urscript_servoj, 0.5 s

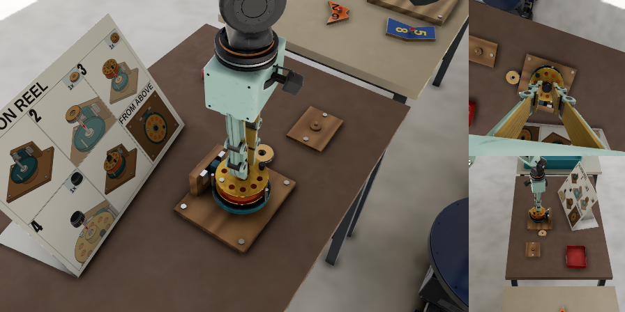R joints 47 49 88 0 44 33, 622 -643 134, 0 0 -100, 99 15 0, 26. Torso joints 155. Camera 1066 -367 760, -54 -36 -76, -56 83 1
servoj([0.8290, 0.8466, 1.5301, 0.0077, 0.7653, 0.5828])
rq_move(218)
set_torso([0.155])

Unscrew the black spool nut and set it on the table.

servoj([0.8253, 0.8458, 1.5269, -0.0064, 0.7692, -0.2214])
rq_move(255)
